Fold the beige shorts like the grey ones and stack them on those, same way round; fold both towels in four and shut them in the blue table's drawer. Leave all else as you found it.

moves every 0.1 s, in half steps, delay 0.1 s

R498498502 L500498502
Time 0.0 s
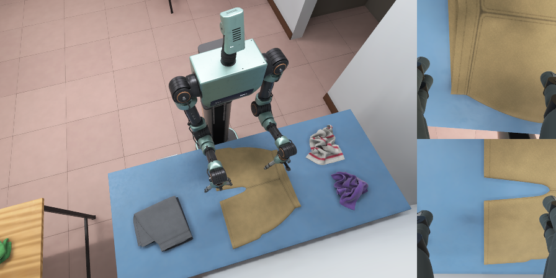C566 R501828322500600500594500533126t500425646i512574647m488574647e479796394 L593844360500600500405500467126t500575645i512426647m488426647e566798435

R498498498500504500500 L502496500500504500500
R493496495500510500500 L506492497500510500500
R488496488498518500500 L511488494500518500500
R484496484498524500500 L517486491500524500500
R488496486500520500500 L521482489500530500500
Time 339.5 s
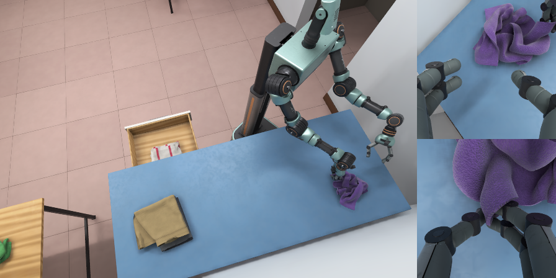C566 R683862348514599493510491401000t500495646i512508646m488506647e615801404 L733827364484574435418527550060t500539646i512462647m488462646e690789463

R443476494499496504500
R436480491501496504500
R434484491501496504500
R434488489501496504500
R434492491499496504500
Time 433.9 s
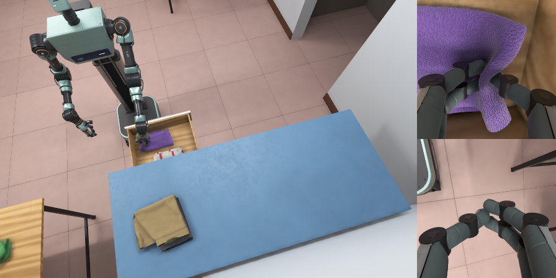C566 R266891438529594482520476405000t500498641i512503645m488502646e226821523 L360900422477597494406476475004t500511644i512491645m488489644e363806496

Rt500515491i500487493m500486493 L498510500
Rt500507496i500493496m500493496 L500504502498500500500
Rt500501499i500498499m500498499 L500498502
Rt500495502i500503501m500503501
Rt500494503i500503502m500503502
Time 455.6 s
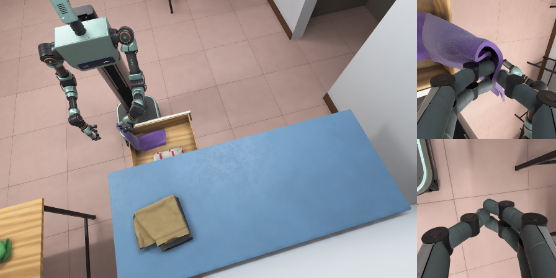C566 R266908438529594483520476405000t500496643i512504647m488504647e226838523 L348836420440578484425438480000t500519644i512501645m488501644e364825499

Rm500497499
hold
hold
hold
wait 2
L500506502
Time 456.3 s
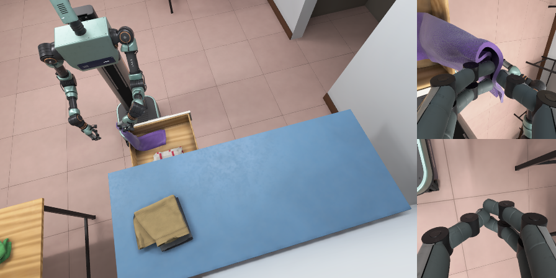C566 R266908438529594483520476405000t500495644i512504647m488503647e226838523 L347836421440578484425438480000t500519644i512501645m488501644e364825499

L500516502502500498500
L502526502501500494500
L503530504501500492500
L505534505501500492500
L507536505503500492500
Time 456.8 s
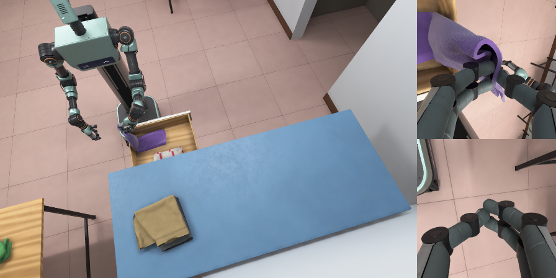C566 R266909438529594483520476405000t500495644i512504647m488503647e226838523 L348842421443581485422441479001t500519644i512501645m488501644e362826500

L511536505503500490500
L515536504502500488500
L519534507502500486500
L523530509504500485500
L528530510504500485500
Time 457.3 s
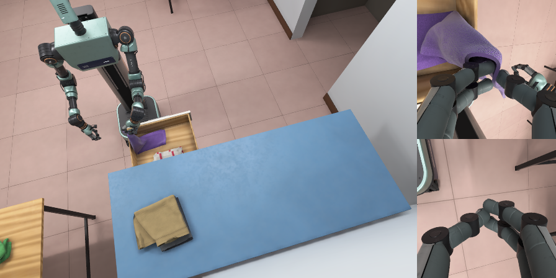C566 R266909438529594483520476405000t500495644i512504647m488503647e226838523 L352852422452587487416450478001t500519644i512501645m488501644e361827502

L530530510504500485500
L530530510502500486500
L527528508502500488500
L527526508503500490500
L530526510504500487500
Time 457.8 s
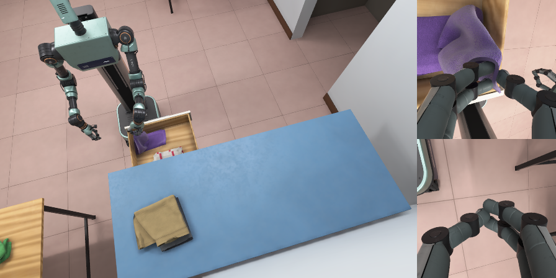C566 R266908438529594482520476405000t500495644i512504647m488503647e226838523 L360861424463592490411462476001t500519644i512501645m488501644e362829503

L530526510502500488500
L530524510502500488500
L530522510503500490500
L528520510503500490500
L522516509503500492500
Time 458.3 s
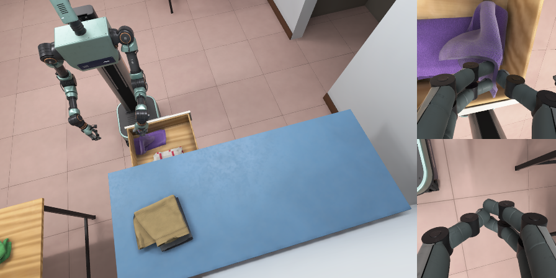C566 R266908438529594482520476405000t500495644i512504647m488503647e226838523 L367867426472596493408471475001t500519644i512501645m488501644e363829505

L515510508501500494500
L509506505
hold
hold
hold
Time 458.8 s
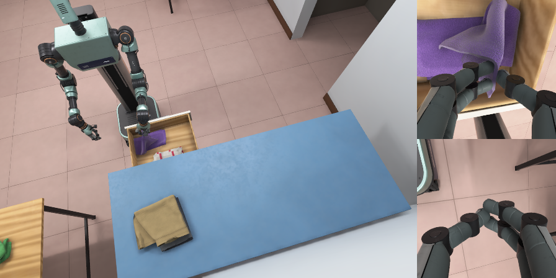C566 R266908438529594482520476405000t500495644i512504647m488503647e226838523 L370869427475597494407474475001t500519644i512501645m488501644e364830506

hold
hold
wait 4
L503492504500496500500
L503486508500490500500
L506480511502486498500
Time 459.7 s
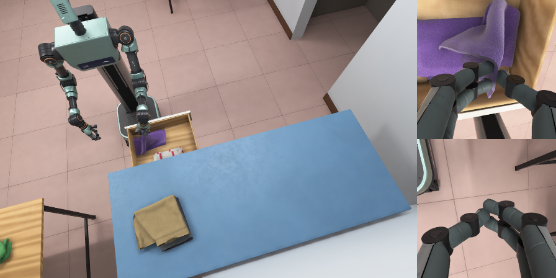C566 R266908438529594483520476405000t500495644i512504647m488503647e226838523 L370869427475597493407474474001t500519644i512501645m488501644e364830506

L506478515502482498500
L506476515501480496500
L509478517501476496500
L509484519502476498500
L511490521502476498500
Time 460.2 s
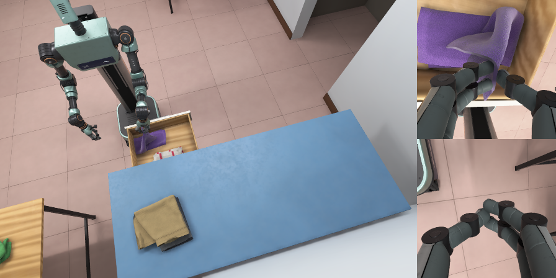C566 R266908438529594483520476405000t500495644i512504647m488503647e226838523 L372863430480597490413477457001t500519644i512501645m488501644e364832509

L513494520502478498500
L513496520501476496500
L513498520503476495500
L511498523504478497500
L513496522502480498500
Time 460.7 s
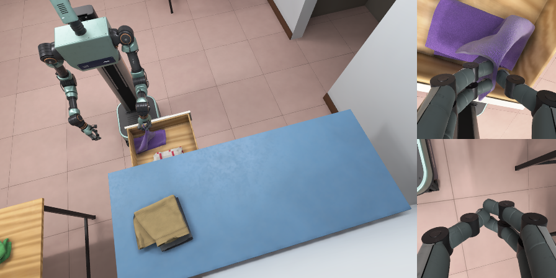C566 R266908438529594483520476405000t500495644i512504647m488503647e226838523 L375862435484598488422480441001t500519644i512501645m488501644e364834513

L513496520502480498500
L512498516502482498500
L510498513502488498500
L505498509500494498500
hold
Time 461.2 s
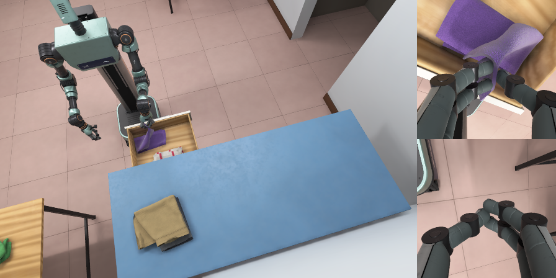C566 R266908438529594482520476405000t500495644i512504647m488503647e226838523 L378862439488599488432483429001t500519644i512501645m488501644e365835517

hold
hold
hold
hold
hold
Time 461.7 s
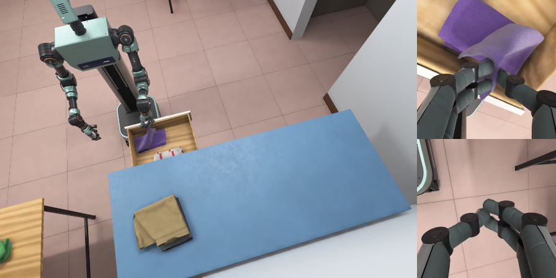C566 R266908438529594482520476405000t500495644i512504647m488503647e226838523 L378862440488599487432483428001t500519644i512501645m488501644e365835517

hold
hold
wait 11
L504500501500502498500
L510500501501504494500
L516498502501506492500
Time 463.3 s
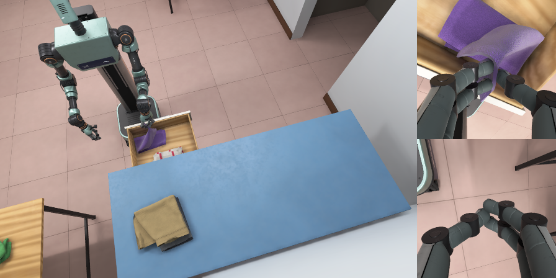C566 R266908438529594482520476405000t500495644i512504647m488503647e226838523 L379862440489599488432484429001t500519644i512501645m488501644e365835517

L519498503501508490500
L523500503500508488500
L525500502500510486500
L525500502500510484500
L525500504500510484500
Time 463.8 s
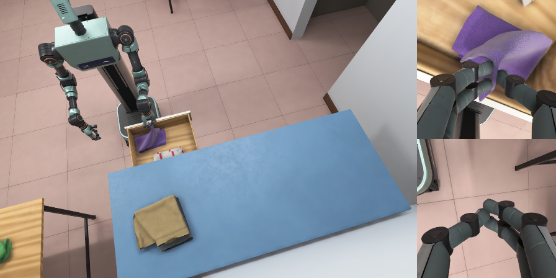C566 R266908438529594482520476405000t500495644i512504647m488503647e226838523 L385863440498599489425491434001t500519644i512501645m488501644e365835517

L525500504500510486500
L525498502500510486500
L525500502500510486500
L521500503500508488500
L517500504501506490500
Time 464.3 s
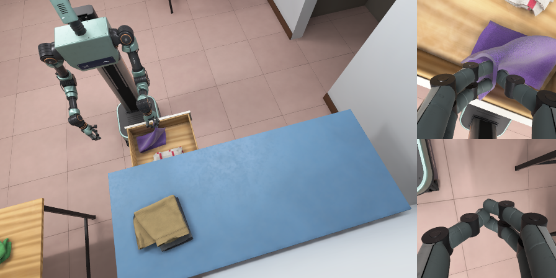C566 R266908438529594483520476405000t500495644i512504647m488503647e226838523 L392863440511599489419502442001t500519644i512501645m488501644e365835517

L512498502501506492500
L506498501
hold
hold
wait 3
L498504500
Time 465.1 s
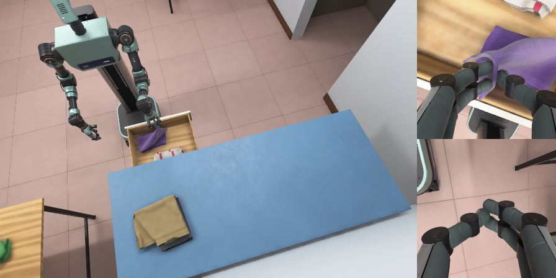C566 R266908438529594482520476405000t500495644i512504647m488503647e226838523 L394863440514598489417506444001t500519644i512501645m488501644e365835517

L498508498498502500500
L495514495498504500500
L495516493498506498500
L495520491496506499500
L495522491496508501500
